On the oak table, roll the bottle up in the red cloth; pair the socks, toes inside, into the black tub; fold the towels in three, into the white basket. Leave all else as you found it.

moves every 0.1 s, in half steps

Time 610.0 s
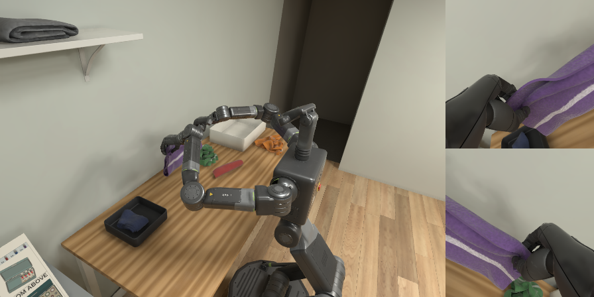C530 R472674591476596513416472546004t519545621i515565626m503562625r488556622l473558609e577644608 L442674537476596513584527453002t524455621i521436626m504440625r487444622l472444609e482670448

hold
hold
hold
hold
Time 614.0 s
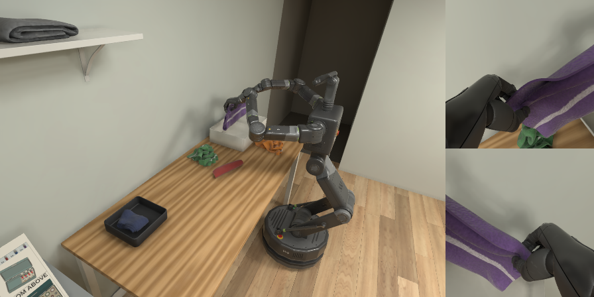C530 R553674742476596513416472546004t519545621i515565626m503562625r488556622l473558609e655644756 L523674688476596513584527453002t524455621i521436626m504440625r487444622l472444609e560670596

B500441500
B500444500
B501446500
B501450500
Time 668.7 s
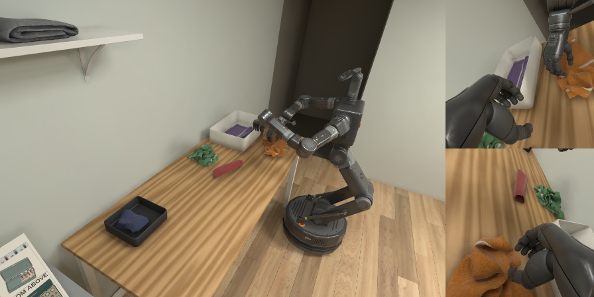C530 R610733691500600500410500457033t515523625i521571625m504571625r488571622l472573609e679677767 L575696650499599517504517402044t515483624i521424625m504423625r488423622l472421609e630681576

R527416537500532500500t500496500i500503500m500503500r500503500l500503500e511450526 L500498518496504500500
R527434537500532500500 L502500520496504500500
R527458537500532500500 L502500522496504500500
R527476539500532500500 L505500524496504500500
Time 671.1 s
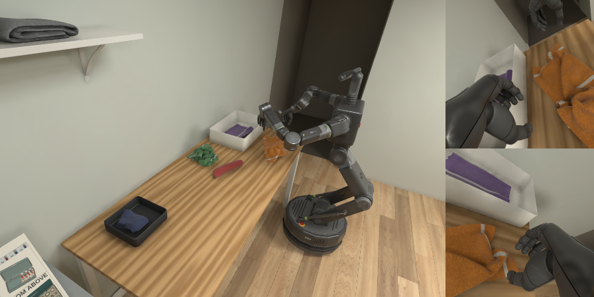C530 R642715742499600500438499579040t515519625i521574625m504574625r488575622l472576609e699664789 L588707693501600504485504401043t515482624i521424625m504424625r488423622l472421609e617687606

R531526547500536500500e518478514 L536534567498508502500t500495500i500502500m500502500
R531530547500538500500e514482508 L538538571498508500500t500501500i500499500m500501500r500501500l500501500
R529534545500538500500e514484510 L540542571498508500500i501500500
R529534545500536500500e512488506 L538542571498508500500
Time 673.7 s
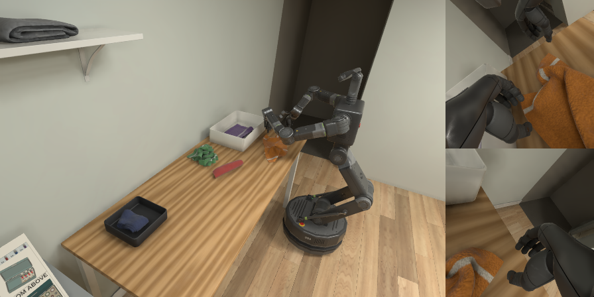C530 R652738763500600501501499600040t515519625i521574625m504574625r488575622l472576609e703666792 L608733737500600500462500408039t515481624i521426625m504426625r488425622l472423609e620697642

R484534492502510500500 L516538570500520502500i500499500r500501500l500501500
R484534492502510502500 L516540568500518500500t500499500i500501500
R486536492504510502500e476520481 L513540560500516500500
R488534494502508500500 L511540546500512500500i500501500
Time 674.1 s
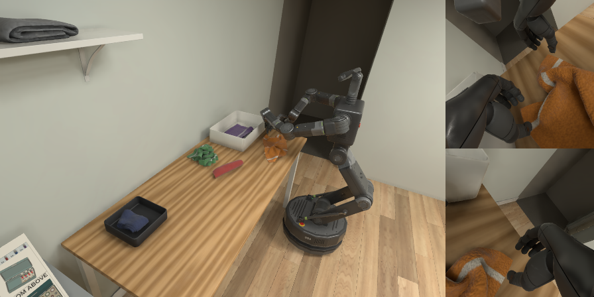C530 R649745762500600503507497600040t515519625i521574625m504574625r488575622l472576609e699671788 L610742749500600500451500413038t515480624i521427625m504426625r488426622l472424609e626697658

R492532494502506500500 L509538532502508502500
R496530496 L504536518502504502500
R498528496 L502536508
R500528498 L500534502
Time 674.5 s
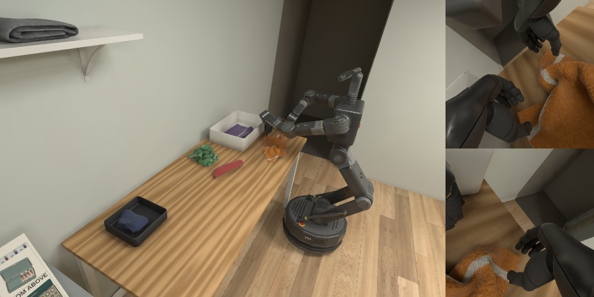C530 R648751761500600503509497600040t515519625i521574625m504574625r488575622l472576609e697675786 L611749753500600500449500414038t515480624i521427625m504426625r488426622l472424609e630697665

R498528496 L502536500500500500500
R500528496 L500534500
R500526496 L500532500e506498512
R500522498 L502526500e502494510
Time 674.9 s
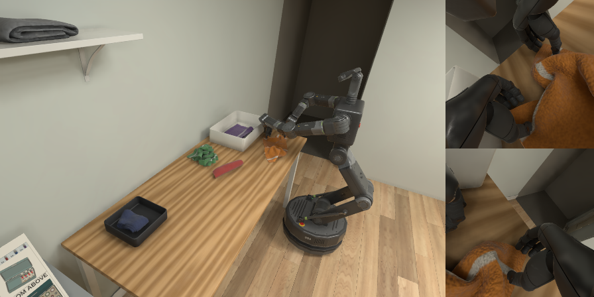C530 R648757761500600503509497600040t515519625i521574625m504574625r488575622l472576609e696678785 L611756754500600500449500414038t515480624i521427625m504426625r488426622l472424609e632698667

R500518498 L500520498e502494508
hold
hold
Rt501500500
R502504500t501499500
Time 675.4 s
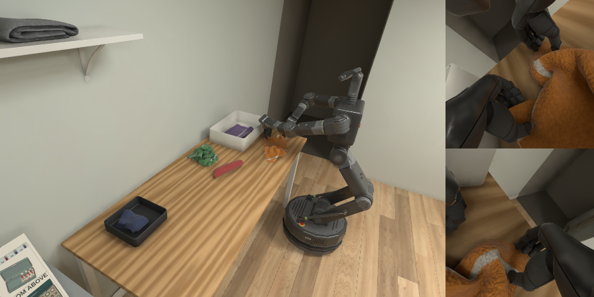C530 R648758761500600503509497600040t514520624i521574625m504574625r488575622l472576609e696679785 L611758753500600500449500414038t515480624i521427625m504426625r488426622l472424609e632698668

hold
Rt501504500i500498500m500499500r500495500l500496500 L502500498t500496500i500502500m500501500r500504500l500504500
Rt501513498i500494499m500497499r500494500l500495500 Lt501485497i500507499m500504499r500505500l500505500
Rt502522495i500490498m500494498 Lt502474493i500513497m500507498r500505500l500505500
Rt502524493i500489497m500493498l500497500 Lt503475493i500512497m500508498r500504500l500504500
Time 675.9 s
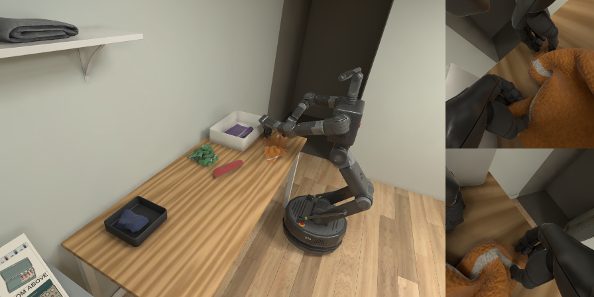C530 R648758761500600503509497600020t515534622i521567624m504570624r488569622l472572609e696679785 L611758753500600500449500414013t516462621i521436623m504431624r488431622l472429609e632698668

Rt502518494i499490498m500494499r500497500l500497500 Lt502486496i500508498m500506499r500504500l500504500
Rt501505499i500496500r500496500l500496500 Lt500500501i500502500m500503500r500505500l500505500
Rt500496503i500500501m500499501r500496500l500496500 Lt499506503i500500501m500501501r500505500l500505500
Rt499493503i500501501m500499501r500496500l501496500 Lt499508503i500499501r500504500l500504500
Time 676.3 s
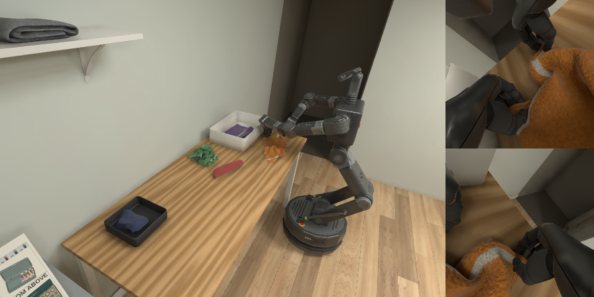C530 R648758761500600503509497600008t516541620i521562624m504566624r488565622l472567609e696680785 L611758753500600500449500414006t516459620i521439623m504435624r488437622l472435609e632698668

Rt499493503 Lt499507503i500498501r500503500
Rt499492502i500502501m500500501r499500500l500499500 L500498498t499507502i500497501m500499501r500499500l501500500
Rt499490503i500504501m500502501r500504500l500503500 Lt499509502i500495501m500497501r500495500l500496500
Rt499488503i500506501m500503501r500506500l500506500 Lt499511502i500494501m500496501r500493500l500493500
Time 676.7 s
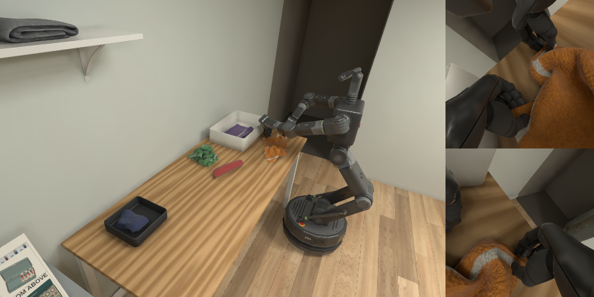C530 R648758761500600503509497600017t515534623i521565625m504566625r487565622l472567609e696680785 L611758754500600500449500414017t515467623i521435625m504434625r488435622l472434609e632698668

Rt500488502 Lt500510502
Rt500489502i500504501m500503501r500503500 Lt500509501r500497500
Rt500489502i500503501 Lt500507501
Lt500506501
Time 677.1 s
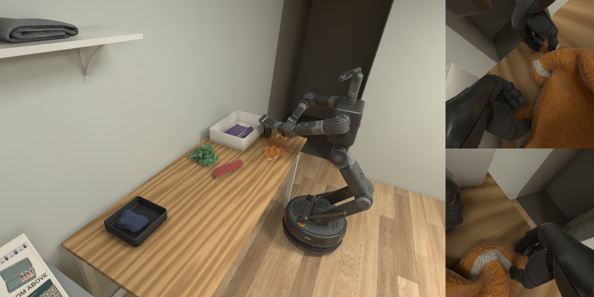C530 R648758761500600503509497600029t515526624i521570626m504569626r487569622l473571609e696679785 L611758754500600500449500414029t515476624i521432625m504431625r488431622l472429609e632698668

Rt500496501i501500500m499500500r500498500l500498500 Lt500501501i500501501m500502500r500501500l500501500
Ri500498500m500498500 Lt501494499i500502500r500505500l500505500e496494500
Ri500497500l500499500 Lt500498500i500501500r500501500l500501500
Rm500498500 Lt500498500i500501500
Rm500498500
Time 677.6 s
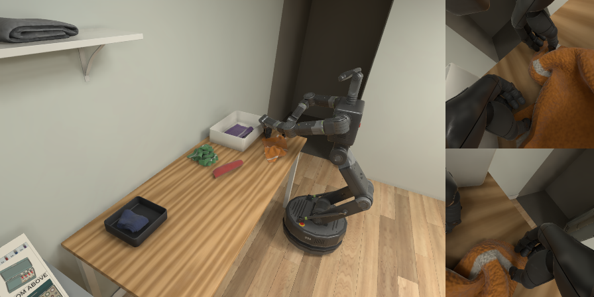C530 R648758761500600503509497600026t515527624i521568626m504568626r487567622l473570609e696679785 L611758753500600500449500414025t515474624i521433625m504433625r488433622l472431609e632697668

Rt500500501i500498500m500497500r500499500l500498500 Lt500498500i500502500m500501500r500501500l500501500
Rt501506499i500494499m500498499r500493500l500493500 Lt501494499i500503500m500502500r500506500l500506500
Rt501515496i500490497m500496498l500493500 Lt500498500i500501500m500501500r500502500l500501500
Rt502516495i500490497m500495498r500493500l500494500
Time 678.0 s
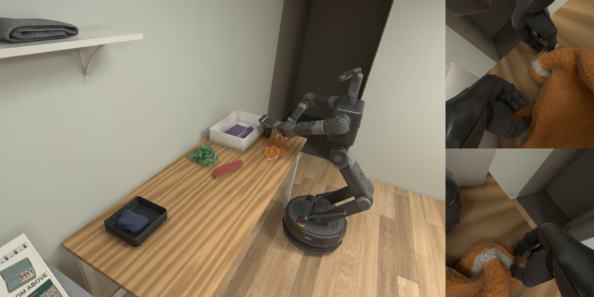C530 R648758761500600503509497600012t515535622i521560624m504564624r487561622l472564609e696679785 L610758753500600500449500414021t515471624i521435626m504435625r488436622l472434610e632697668

Rm500496499r500497500l500497500 Lt500499500i500501500m500502500r500499500l501499500
Rt501509498i500495499m500497500 Lt501493498i500505499m500502499r500505500l501506500
Rt501511496i499494498m500497499r500499500l500499500 Lt501485496i499509498m500504499
Rt502516494i499490497m500495499l500498500 Lt500499500i500501500m500501500r500502500l500503500e498494502
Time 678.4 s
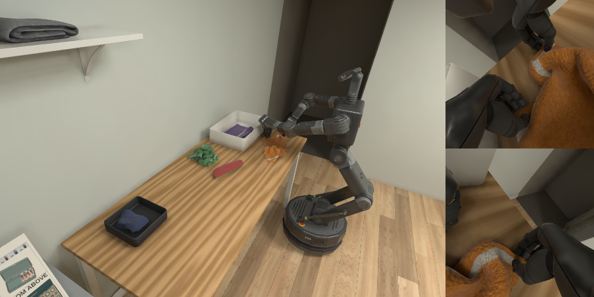C530 R648758761500600503509497600004t516540621i521558624m504560623r487559622l472561609e696680785 L611758753500600500449500414010t516464622i521440625m504437624r488439622l473438610e632697668

Rt501513495i499491497r500497500l500497500 Lt501491498i500505499m500503500r500503500l500502500
Rt501509497i500493498m500498500 Lt502483493i500510496m500506498r500503500l500502500
Rt500505499i500494499r500497500l500498500 Lt502480492i499512496m500507498l500503500
Rt500503499i500495499m500499500l500498500 Lt502485494r500503500l500503500
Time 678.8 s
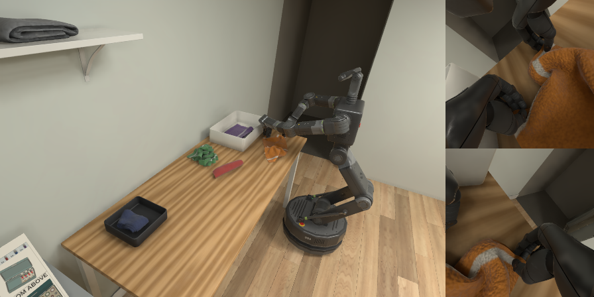C530 R648758761500600503509497600004t516540622i521558624m504559624r487556622l472558609e696680785 L611758753500600500449500414000t516457621i521443624m504441624r488442622l473440610e631696668

Lt501489496i499507498
Rt500505499i500495499r500499500 Lt502486494i500510496m501505498r500502500l500502500
Rt501511496i500491497m500497499 Lt502485493i500511496r500502500l500502500
Rt502518492i500488495m500495498 Lt503481491i500513495m501507498
Rt504528485i499482492m501492497r500499500l500499500 Lt503476488i499516494m500508497e496492502
Rt504531483i499480491m501491497 Lt504472484i499518492m500510496r500501500l500501500
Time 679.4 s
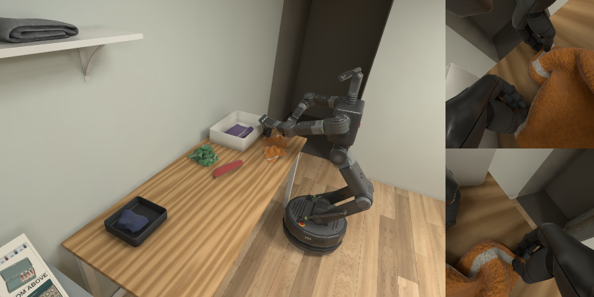C530 R648758761500600503509497600002t516541622i521557624m504558624r487555622l472557609e696680785 L611758754500600500449500414000t516456621i521443624m504442624r488445622l472443610e631696668

Rt504532481i498479490m501491496 Lt504470482i499520491m500511495r500502500l500502500
Rt504533480i498478490m500490496r500499500l500499500 Lt504472483
Rt503534480m500490496r500498500l500498500 Li499521491
Lt505473483i503523490m501512495r500501500l500501500
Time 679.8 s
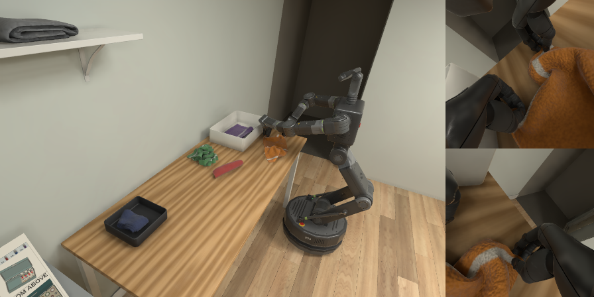C530 R648758761500600503509497600000t517542622i523557625m504556624r487553622l472555609e696680785 L611758753500600500449500414000t516452620i517442625m503442624r488447622l472445610e631695668

Ri496477490m501490496
Rt504534480i497476490r500499500l501499500 Lt503474484i500521490m501513495r500502500l500501500
Ri497476489r500499500 Ll500501500
Rt504535479i497475489m501489495l500499500
R502502498r500498500l500498500 Lt504475484i498523489m502513494l500502500
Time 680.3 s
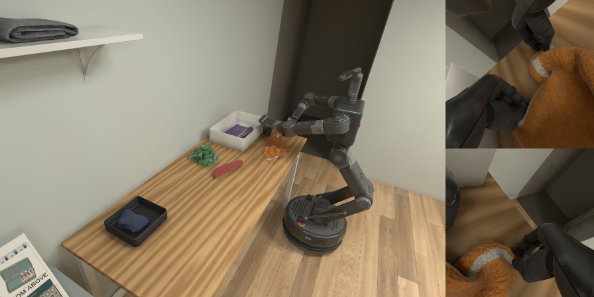C530 R648758761500600504509497600000t516542622i521557626m504555624r487551622l472553609e696679785 L611758753500600500449500414000t517449619i522444625m502443625r488449622l472446610e631695668

Lr500501500
R502496498498498500500t505536478i498475488m500489495 L502492496
R502486498498496500500 L500482494500496500500t504474484
R500472498496492500500t505537478e506478510 L500468490500492500500
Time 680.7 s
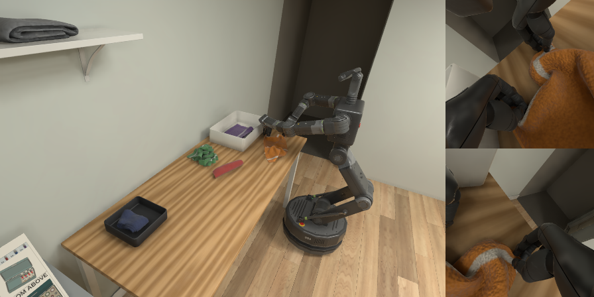C530 R648758761500600503508497600000t516541622i521557626m504555624r487550622l472552609e696679785 L611757753500600500449500414000t517449619i521444625m502443625r488450622l472448610e630695666

R500460498496490500500i498474488m501489495e506468512 L498458486500488500500i499524488
R500454498496488500500r500499500l500499500 L500452484500488500500t504474483i499525488m503514493r500501500l500501500
R500452498498488500500m501488495 L498450482500486500500
R498450500498486500500t505538477 L498450482500484500500e475478459
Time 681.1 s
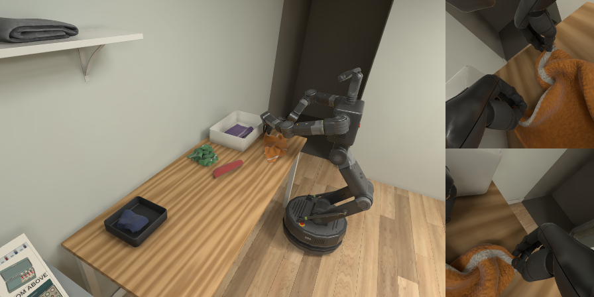C530 R648749761499600500500500600000t516541623i521556626m504554625r487549622l472551609e698673788 L610748750500600500457500409000t517449619i520443626m504443626r488451622l472449610e624693659

R496450500500484498500i498473487m501488494r500499500l500499500 L496450478500480500500e473476457
R496448500500482500500 L493448474500476500500e473474453
R496448500500480500500 L493448470500472500500
R494446500500478500500 L491446466500470500500
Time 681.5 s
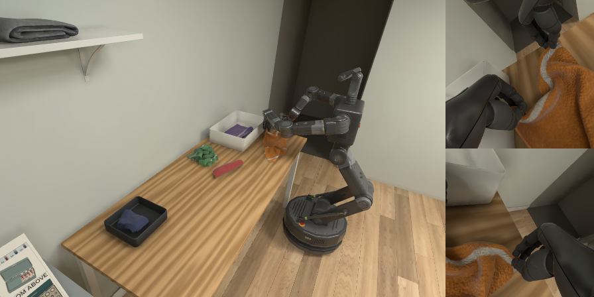C530 R647739761500600500487500599000t517541623i521557626m505554625r487548622l472550609e700667790 L608738746499600500473500404000t518449619i520443626m504442626r488451622l472449610e619688650

R492444502500476500500 L491444464500468498500
R492444502500476500500 L489446462502466498500
R492444502500474500500 L489446462502464500500
R494446502500476500500 L491450464500466500500
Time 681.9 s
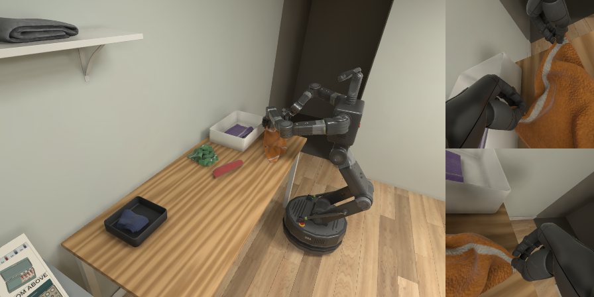C530 R645729762500600500471500596000t517541623i521557626m505554625r487548622l472550609e704661792 L606728739500600501495501400000t517449619i520443626m504442626r488451622l472449610e615684639

R494452500500476500500e520468510 L491452466498468500500
R494458502500480500500e518468508 L491458470498472500500
R494464502500482500500 L491464474500476500500
R496472500500488500500 L496474482500482500500
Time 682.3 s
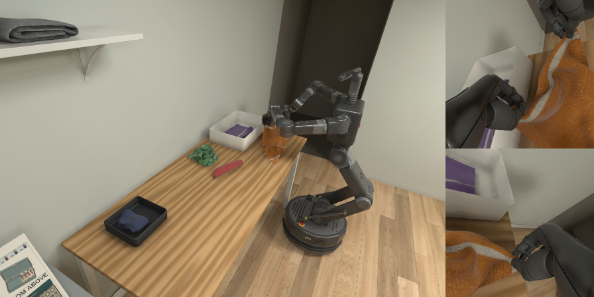C530 R643721763500600500459500591000t517542623i521557626m505554625r487548622l472550609e708655794 L604721734500600500513500401000t517449619i520443626m504442626r488451622l472449610e613679632

R500486500 L498486490
hold
hold
hold
hold
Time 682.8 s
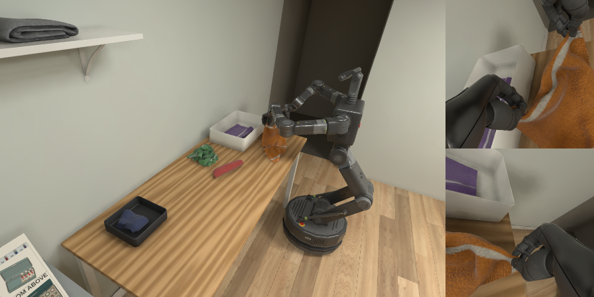C530 R643720763500600500458500591000t517542623i521557626m505554625r487548622l472550609e709654794 L604720733500600500516500401000t517449619i520443626m504442626r488451622l472449610e613678631

hold
hold
L502498498
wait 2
R498482498502496502500 L500482492502494500500
R496466498502490502500 L498464486504488502500e496478484
R492450498502486502500 L494446480504482502500
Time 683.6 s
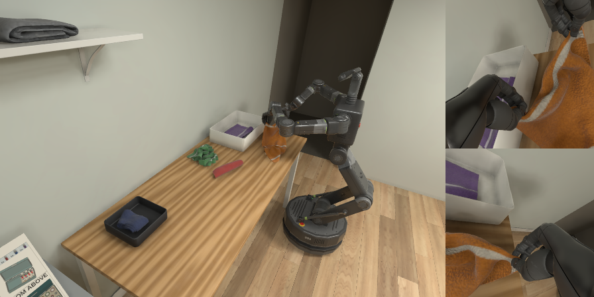C530 R643717763499600501454499589000t517542623i521557626m505554625r487548622l472550609e709653794 L604716732499600501520501402000t517449619i520443626m504442626r488451622l472449610e613676630

R492444498504482502500 L494440478504480502500
R488438498504480504500 L493432476504478502500
R488432500504480504500 L489426474506476502500
R486428500504480504500e518464500 L489422472506474502500
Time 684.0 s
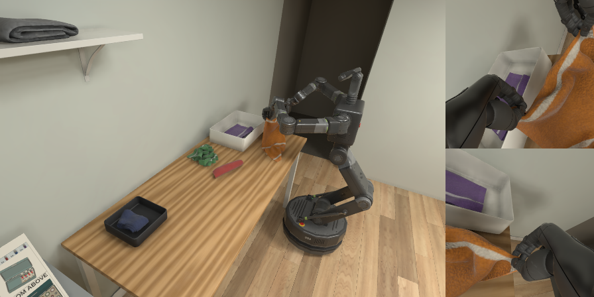C530 R640705763497600503444496583000t518542623i521557626m505553625r487548622l472550609e712648795 L602703727498600505535505406000t517449619i520443626m504442626r488451622l472449610e612670625

R486424500506478504500 L489418470506474502500
R486420498506476504500 L491414470506472502500
R486418500506478504500 L491412470506472504500e502452484
R486418500506480506500 L493414474506474504500
